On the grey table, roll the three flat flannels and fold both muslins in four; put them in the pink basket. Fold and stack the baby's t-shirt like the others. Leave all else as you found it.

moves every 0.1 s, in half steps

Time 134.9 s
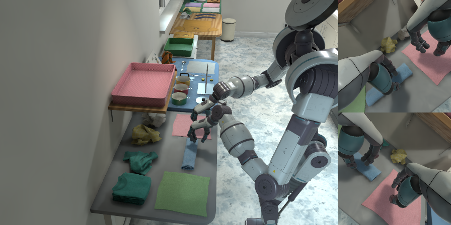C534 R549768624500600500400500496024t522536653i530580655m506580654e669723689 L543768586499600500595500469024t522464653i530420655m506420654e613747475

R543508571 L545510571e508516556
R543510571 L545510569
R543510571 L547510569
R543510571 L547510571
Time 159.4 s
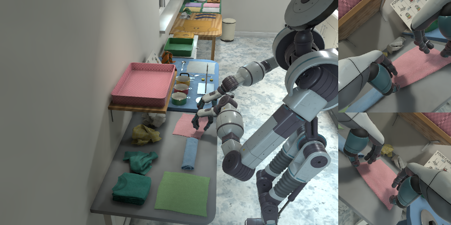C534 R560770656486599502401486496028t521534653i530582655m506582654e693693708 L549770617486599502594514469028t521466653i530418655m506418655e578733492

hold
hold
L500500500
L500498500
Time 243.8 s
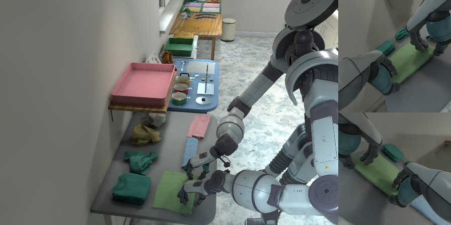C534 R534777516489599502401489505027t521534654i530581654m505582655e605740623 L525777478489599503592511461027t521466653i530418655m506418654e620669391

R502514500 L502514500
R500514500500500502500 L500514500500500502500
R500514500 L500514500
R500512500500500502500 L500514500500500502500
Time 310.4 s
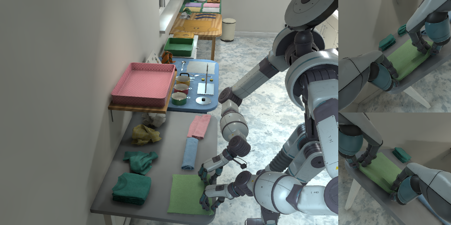C534 R549782514486599501402486488005t522544653i530569655m506569655e592730633 L547782476486599501597514478003t522454653i530430655m506431655e630666388

Rt500504501i500494500m500494500 Lt500495500i500507500m500505500
Rt500504500i500494499m500494499 Lt500495500i500508499m500506500
Rt500506500i500493499m500494500 Lt500493499m500506499
Ri500497499m500495499 Lt500495498m500502498
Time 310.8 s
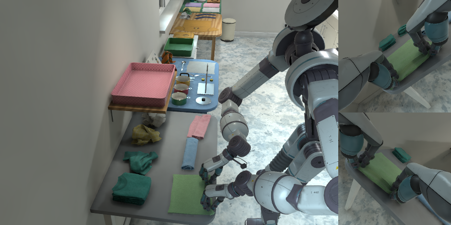C534 R549781514486599501402486488000t522544655i530566656m506564656e592730633 L547782476486599501596514478000t522454655i530434656m506435656e630666388

Rt500507498i499494498m500497498 Lt500490497i500509497m500504498
Rt500513496i499491497m500495497 Lt501486496i499511496m500505498
Rt501516496i500491497m501495498
R500502502t501516496
hold
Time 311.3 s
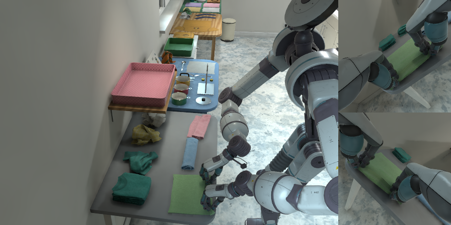C534 R550781514486599501402486488000t522544655i531564655m506562655e592730633 L548782476486599501597514478000t521453654i530434656m505436655e630666388

Ri499491497
Rm500496498
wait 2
R496496500499500486500e488490501 L496496496497500486500
R492488501498500472500 L492488497498500472500
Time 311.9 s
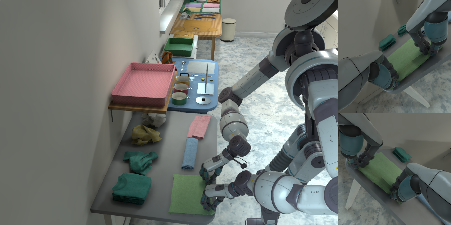C534 R550781514489599501401489488000t522544655i531564655m506562655e591729633 L548781476489599501597511478000t521453654i530434656m505436655e629665388

R486482501498500466500 L488482497498500466500
R488482501498500464500 L488484499498500464500
R486482501498500466500 L486484499498500466500
R482486501498500468500e479484491 L484486501500500468500
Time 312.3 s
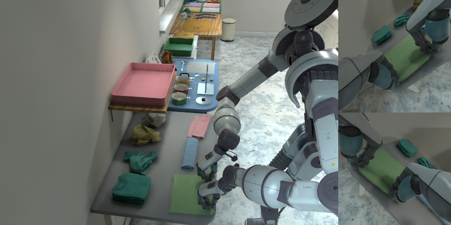C534 R548778514513599499402513488000t522544655i531564655m506561655e588727633 L546778475512599499597488478000t521454654i530435656m505437655e624663388

R480490501498500470500e477484492 L482488501498500470500
R480490501498500472500 L480490501498500472500
R486494501499500482500 L486496501499500480500
L494498500
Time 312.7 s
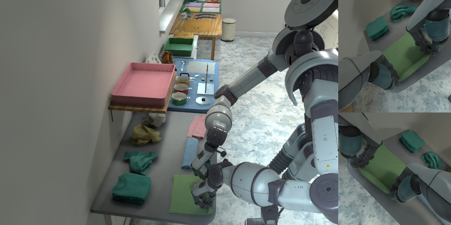C534 R545776514530595498405530487000t522544655i531564655m506561654e585724631 L543776475530595498593470478000t521454654i530435656m505437655e619667390

hold
hold
hold
hold
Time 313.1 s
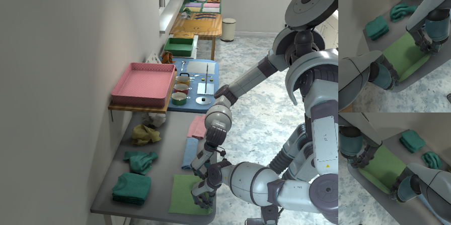C534 R546776514531595498405530487000t522544655i531564655m506561654e585724631 L544776476531595498593470478000t521454654i529435656m505437655e619668390

hold
R500502500
hold
R500502500
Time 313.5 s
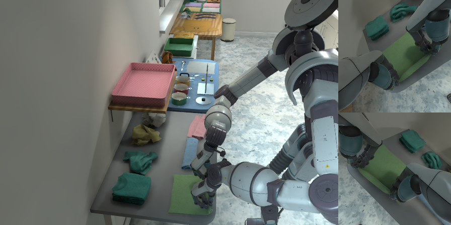C534 R545776514531595498405530487000t522544655i531564655m506561654e585724631 L544776476531595498593470478000t521454654i529435656m505437655e619668390

hold
hold
R490502501499500488500 L488502499499500488500
R478502502500500476500 L478502500498500476500
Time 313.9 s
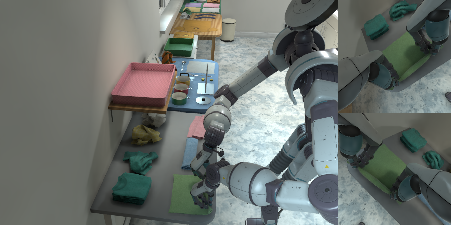C534 R545776515535594498407535487000t522544655i531564655m506561654e584724631 L543776476535594498591465478000t521454654i529435656m505437655e618669391

R470502502500500470500 L470502502500500470500
R470502502498500470500 L470504502500500470500
R472504502498500474500 L474504502498500474500
R476504504498500478500 L476504502498500478500
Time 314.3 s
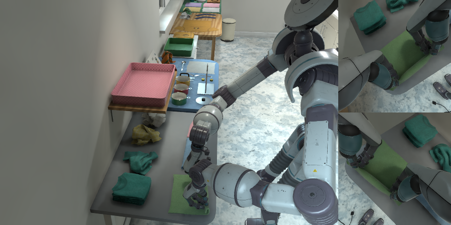C534 R540777515553585498416552487000t522544655i531564655m506560654e581723626 L538777476553585497583448478000t521454654i529435655m505437655e612679396

R478504502499500480500 L478506502499500480500
R478506502499500482500 L478506502499500482500
R478506502499500486500 L480506501499500484500
R480504501499500488500 L480504499497500488500
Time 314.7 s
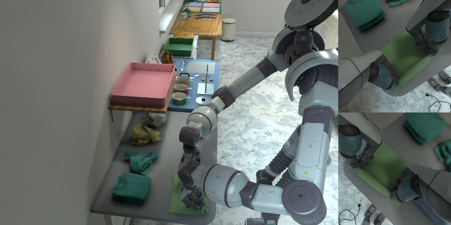C534 R536778515563578497423562487000t522544655i531563655m506560654e579721622 L534778476563578497575438478000t521454654i529435655m505437655e606686401

R482500501499502490500e487488489 L482502499497500490500i500510497
R484500501499502492500 L482500501499500492500
R490502501500500494500 L488502501500500494500
R496502500 L496502500
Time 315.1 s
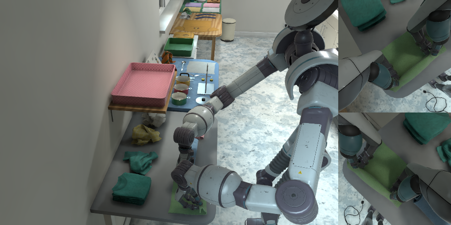C534 R533778515567574497426566487000t522543655i531563655m506560654e577719620 L531778476567574497572434479000t522454655i530436655m505437655e602689405

hold
hold
hold
hold
Rt500514496i499493498m500499500 Lt500488497i499507498m501501499
